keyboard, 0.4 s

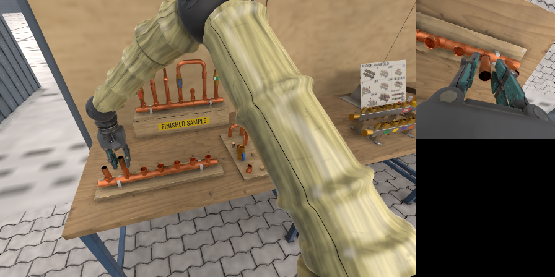R -339 519 544, 0 100 0, -96 0 -27, 34. Base. Head -14 37. Camera 649, 0 60 80, 100 0 0

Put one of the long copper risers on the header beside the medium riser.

> d5 r40 w3
